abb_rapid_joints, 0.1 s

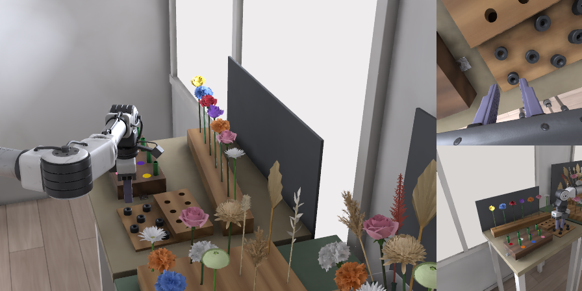R joints 39 94 -95 118 91 -83 78, 648 146 64, 0 1 -100, 1 -100 -1, 32. Torso joints 664. Camera 679 -1294 927, 13 88 -45, 99 -14 1
MoveAbsJ [38.9,94.3,-95.2,117.6,91.3,-83.0,77.8], vmax, fine, tool0;
g_MoveTo 31.9;
Set_torso [663.8];

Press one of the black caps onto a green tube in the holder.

MoveAbsJ [40.0,93.5,-96.5,118.6,89.9,-82.4,77.8], vmax, fine, tool0;
